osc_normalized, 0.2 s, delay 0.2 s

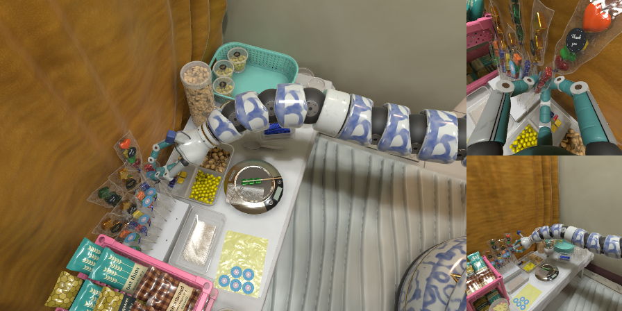R 953 360 443, 39 80 -45, 72 -57 -39, 9, tips 0 -17 147, 8 6 143, -8 7 143. Camera 570 471 1185, 32 -32 -89, -74 -67 -3

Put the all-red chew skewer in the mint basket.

[-0.015, 0.017, 0.008, -0.080, -0.012, -0.103, 1.00, 0.000, 0.011, -0.006, 0.000, 0.000, 0.000, 0.000, 0.000, 0.000]
